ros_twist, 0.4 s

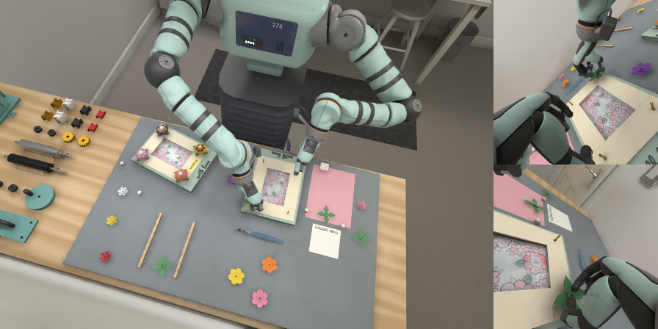R 542 90 45, 0 0 -100, 71 70 0, 5, tips 14 25 91, 16 48 93, 5 37 56. L 397 196 98, 1 -10 -99, -100 5 -2, 32, tips 13 -8 92, 12 -71 92, 6 -36 62. Base. Camera 866 120 911, -46 -9 -88, -25 97 4

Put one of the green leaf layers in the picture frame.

right_twist: {linear: {x: -0.003, y: -0.001, z: -0.019}, angular: {x: 0.00, y: 0.00, z: 0.00}}
right_gripper: {position: 0.000}
right_thumb: {thumb_x: 0.000, thumb_y: 0.000, thumb_z: 0.000}
right_index: {index_x: 0.000, index_y: 0.000, index_z: 0.000}
right_middle: {middle_x: 0.000, middle_y: 0.000, middle_z: 0.000}
left_twist: {linear: {x: 0.000, y: 0.000, z: 0.000}, angular: {x: 0.00, y: 0.00, z: 0.00}}
left_gripper: {position: 0.033}
left_thumb: {thumb_x: 0.000, thumb_y: 0.000, thumb_z: 0.000}
left_index: {index_x: 0.000, index_y: 0.000, index_z: 0.000}
left_middle: {middle_x: 0.000, middle_y: 0.000, middle_z: 0.000}
cmd_vel: {linear: {x: 0.000, y: 0.000}, angular: {z: 0.000}}
